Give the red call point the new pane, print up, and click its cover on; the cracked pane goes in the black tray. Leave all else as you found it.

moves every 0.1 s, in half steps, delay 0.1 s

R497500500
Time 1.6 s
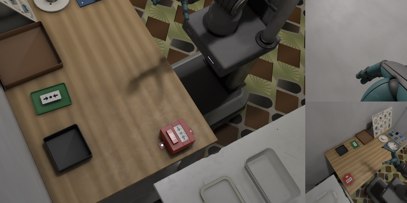C564 R534716421484487402411459520081t513490603i518589604m503590605e622720511

B504503499
B514511496
B527521491
B537528488
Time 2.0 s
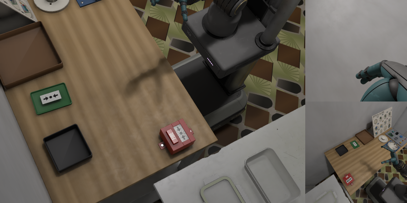C564 R532715418483486402411459521081t513490603i518589604m503590605e621720508

B541532487
B539531488
B533526489
B522517493
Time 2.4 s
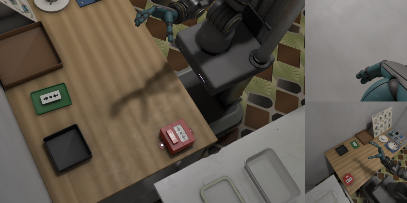C564 R521716400479487403412459524081t513490603i518589604m503590605e614720489

hold
hold
hold
hold
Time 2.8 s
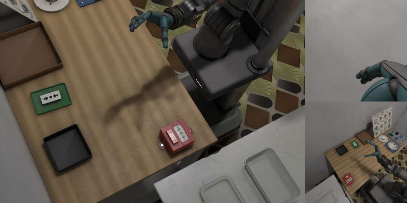C564 R519716397478487403412459525081t513490603i518589604m503590605e612720482

hold
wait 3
Ri499500500m500493500
Ri497500500m500474495
Ri496500500m501456478
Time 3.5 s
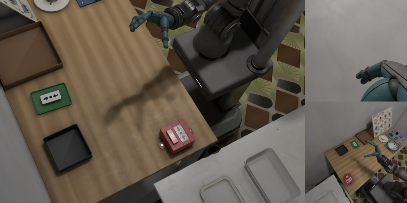C564 R519716397478487403412459525081t513490603i518589604m503588605e612720482

Ri496500500m502457461
Rm501475464
Rm500492480
Rm501498492
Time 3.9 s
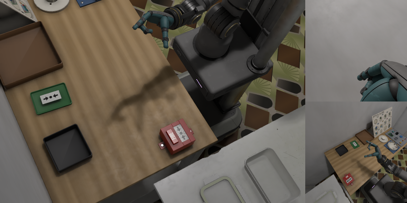C564 R519716397478487403412459525061t513490603i513589604m505538570e612720482

hold
R498504496503498499500t500503501i500493502
R497524483511494498500t500508501i500487501
R496546466521490494500t500511501i500485501
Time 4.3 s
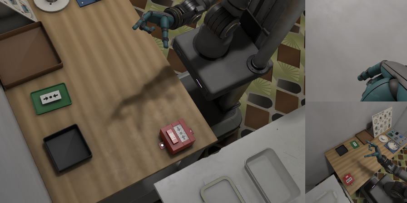C564 R519716397479487403412459525059t513490603i513587604m506536562e612720482

R497570450533486491500t500512501i500489500
R498582441538482489500t500511500i500489500
R502590439544480488500t500511500i500488500
R505592438544480488500t500510500i500494500
